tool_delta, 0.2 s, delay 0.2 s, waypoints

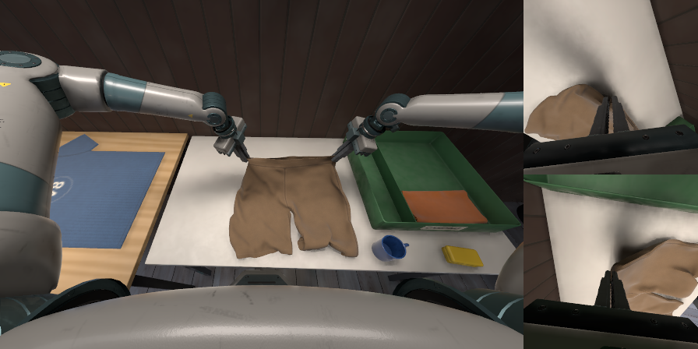R 299 540 466, -26 96 15, -1 15 -99, 4. L -68 538 465, 25 96 15, 42 -25 87, 9. Base. Head 0 54. Camera 728, 0 82 58, 100 0 0

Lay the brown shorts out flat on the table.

R507476527499499500502 L517518527497502501497 B500500500
